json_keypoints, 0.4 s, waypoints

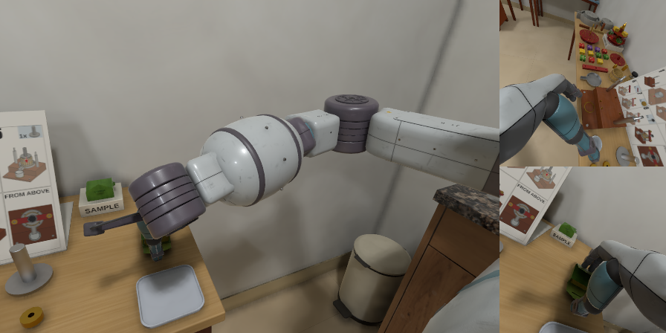R 673 279 42, 21 -4 -98, 96 -18 22, 83, tips 21 9 153, 30 112 154, 6 113 154. L 456 667 220, 69 -28 -67, 0 -92 39, 119, tips 21 13 152, 30 -130 154, 6 -130 154. Camera 193 370 453, 74 -50 -45, -53 -85 8
{"right": {"points": [647.1, 282.9, 159.1, 623.1, 288.0, 30.8, 722.1, 269.1, 53.1], "thumb": [20.9, 8.9, 153.1], "index": [29.9, 112.1, 154.2], "middle": [6.1, 112.9, 153.7]}, "left": {"points": [373.0, 701.0, 300.4, 455.8, 603.0, 247.6, 455.8, 731.0, 193.3], "thumb": [21.4, 13.5, 151.9], "index": [29.9, -129.6, 153.6], "middle": [5.7, -130.1, 154.5]}}

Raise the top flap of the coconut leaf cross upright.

{"right": {"points": [648.1, 283.1, 150.6, 629.5, 286.9, 24.4, 713.6, 270.9, 41.7], "thumb": [21.0, 8.6, 153.1], "index": [29.9, 103.7, 154.9], "middle": [5.1, 101.3, 154.9]}, "left": {"points": [373.8, 701.3, 300.1, 456.7, 603.5, 247.3, 456.5, 731.5, 192.9], "index": [29.9, -129.5, 153.6], "middle": [5.7, -130.0, 154.5]}}
